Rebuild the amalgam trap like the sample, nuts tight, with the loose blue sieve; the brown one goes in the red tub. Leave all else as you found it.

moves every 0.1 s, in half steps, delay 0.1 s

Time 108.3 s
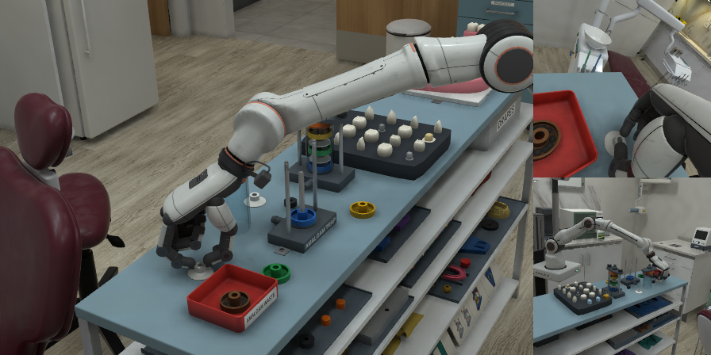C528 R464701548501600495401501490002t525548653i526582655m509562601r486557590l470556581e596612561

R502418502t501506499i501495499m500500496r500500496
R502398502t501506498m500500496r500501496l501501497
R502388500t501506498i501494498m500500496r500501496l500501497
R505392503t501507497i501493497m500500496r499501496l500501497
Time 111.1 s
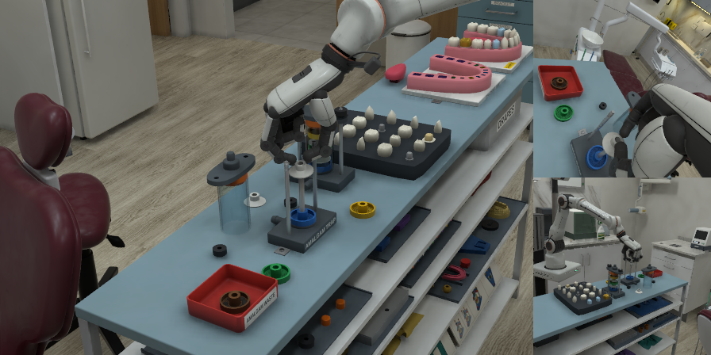C528 R511667579501600495400501490001t525549654i526581657m509563592r486560582l469558575e640579568

hold
R501500504
R500502508
R501508506
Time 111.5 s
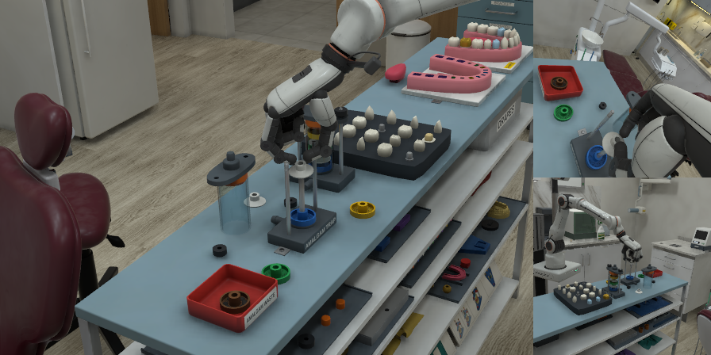C528 R511668580501600495400501490001t525549654i526581657m509563592r486560583l469558575e640579568

R502516502
R504526501
R504534501
R502550500m500500501
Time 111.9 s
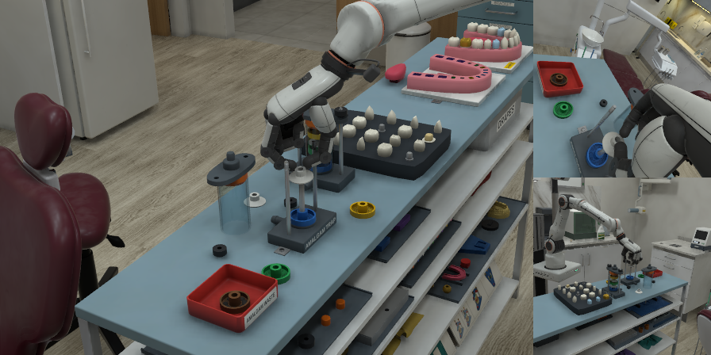C528 R511672580501600495401501490002t525549655i526581657m509563592r486560583l469558575e639579568

R500560498t501505498i501496499
R502560498t501504498i501497499
R502550498t501505498i501496499m500500499r500500499l501500499
R502536498t501506498m500501498r500501498l500501498
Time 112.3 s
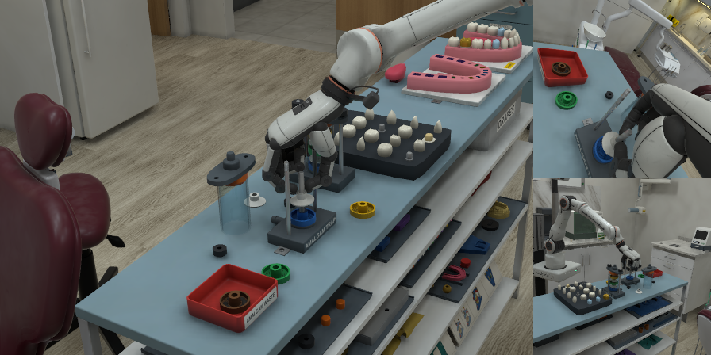C528 R511685580502600495401501490002t524549655i526581657m509563593r486560583l469558575e635581569

R502518498t501505498i500496498m500501497
R502506500r500501498
Rt501506497i500495497m500500498
Rt501507497l501500499
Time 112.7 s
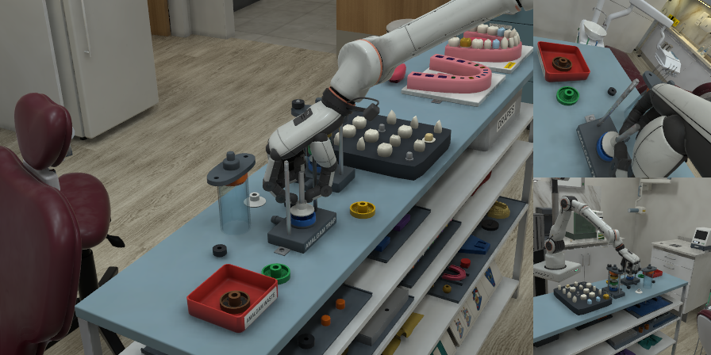C528 R511689580501600495401501490002t524549655i526581657m509564590r486561580l469559573e633582570

Rt501508496i501494497r500501499
hold
R502500498t501506497i501496498r500500499
Rt500502499i500498499r500499500
R502498498t500499500i500501500l500500501
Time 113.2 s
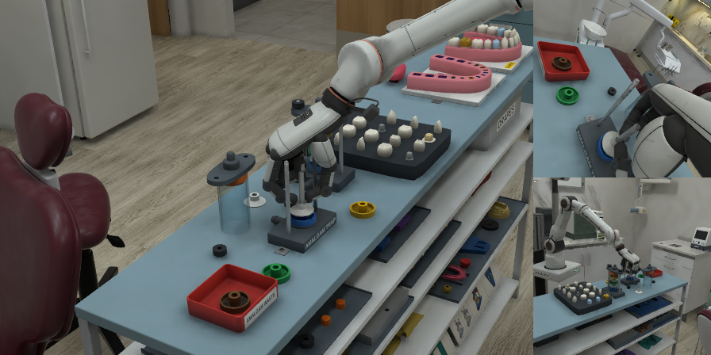C528 R511689580501600495400501490002t524549655i526581657m509564589r486561580l469559572e634582570

Rt500498500i500502500
R502496500t500498500
R502474500t500496500i499506500m500499503r500499502l500499502
R502448500t500496500i499507500m500499508r500498506l500500504
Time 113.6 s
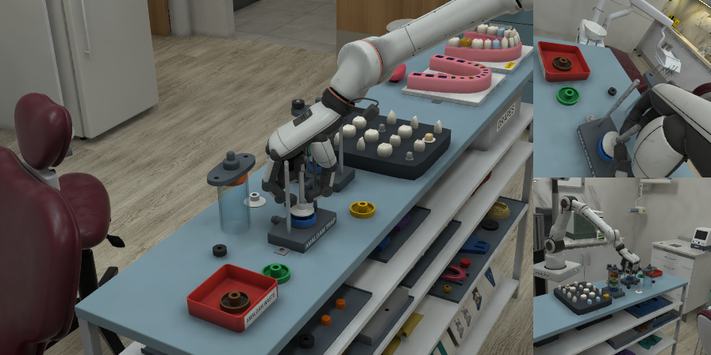C528 R511688580501600495401501490005t524547655i526582656m509564589r486560580l469559573e634582570

R502420500t500497500i499506500m500497510r500499505l501498507
R502402502t500499500m500499510r500498509l501499504
R502392502m500500503l502497505
R501396496500502500500m500500503r500499507l501498504
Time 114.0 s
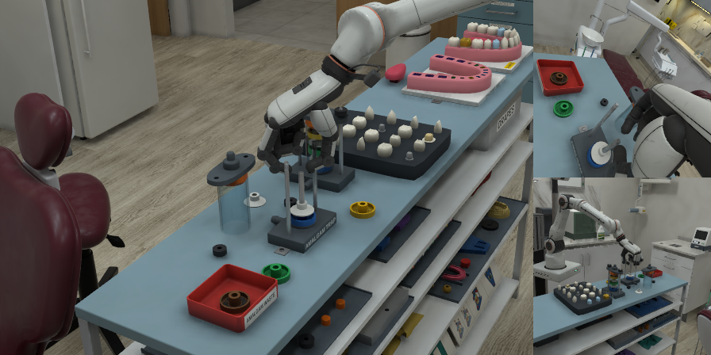C528 R511667580501600495400500490011t524543655i525590657m509561601r486557590l469557580e640579568

R493418472500508500500m500500503r500500503
R482444445500514498500m500500503r500500502l500500502
R473486421500520498500m500501503l500500502
R468520408500524500500
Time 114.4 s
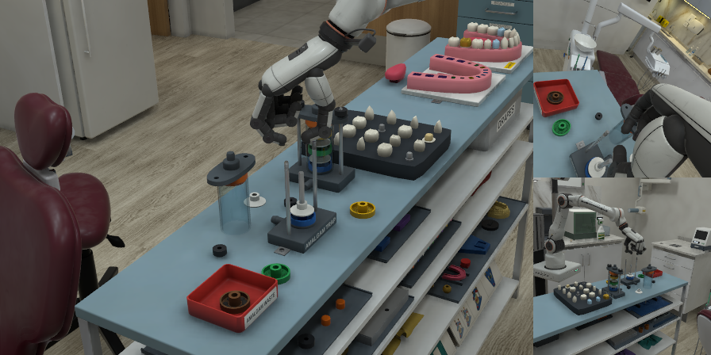C528 R507655570501600495400501501011t524543655i525590657m509561604r486557594l470555584e641578565

R468534406502524500500
R468536406502526500500
R471546413500524502500
R476562428500518502500
